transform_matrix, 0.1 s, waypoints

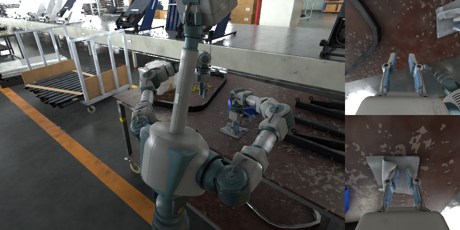R 565 67 818, 0 -1 -100, -100 -8 0, 24. L 565 302 973, 0 0 -100, -34 -94 0, 32. Base. Camera -382 -488 1522, 58 66 -49, 73 -68 -5
right matrix: 0.076 -0.997 0.004 0.565 -0.997 -0.076 -0.007 0.067 0.008 -0.004 -1.000 0.818; gripper: 0.024
left matrix: 0.942 -0.335 0.003 0.565 -0.335 -0.942 -0.004 0.302 0.004 0.003 -1.000 0.973; gripper: 0.032
base: 0.000 0.000 0.000

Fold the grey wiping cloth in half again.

right matrix: 0.080 -0.997 -0.004 0.572 -0.997 -0.080 -0.008 0.066 0.008 0.005 -1.000 0.816; gripper: 0.031
left matrix: 0.943 -0.334 -0.003 0.566 -0.334 -0.943 -0.006 0.302 -0.001 0.007 -1.000 0.973
base: 0.000 0.001 0.000
